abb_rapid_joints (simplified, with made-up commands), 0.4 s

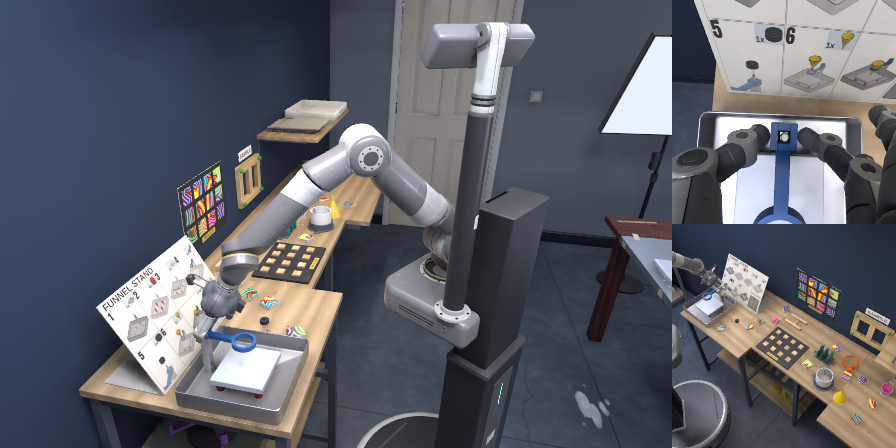R joints -68 39 -10 98 -26 25 130, 446 562 153, 38 23 -90, 54 -84 1, 29, tips 0 -27 175, 30 95 175, 0 25 178, -30 95 176. Torso joints 814. Base. Camera -509 1016 951, 64 -64 -43, -70 -71 1
MoveAbsJ [-67.9,39.0,-9.6,97.7,-26.1,25.3,129.6], v10, fine, tool0;
g_MoveTo 28.8;
Set_thumb [0.0,-27.3,175.4];
Set_index [30.3,95.3,175.5];
Set_middle [0.0,24.9,177.7];
Set_ring [-30.3,94.6,176.2];
Set_torso [814.5];
Set_base [0.0,0.0,0.0];

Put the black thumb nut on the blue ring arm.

g_MoveTo 45.9;
Set_thumb [0.0,-35.3,175.3];
Set_index [30.3,122.5,159.0];
Set_middle [0.0,32.3,177.7];
Set_ring [-30.3,120.7,159.8];
